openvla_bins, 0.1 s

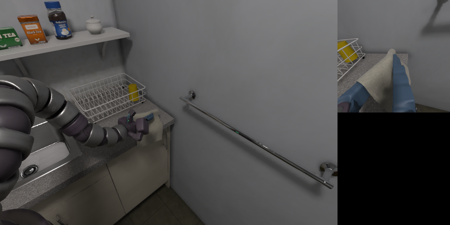R -105 21 947, 51 -31 80, 85 34 -41, 2. Camera 1594, 0 -79 -61

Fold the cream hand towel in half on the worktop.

123 125 136 123 135 119 0
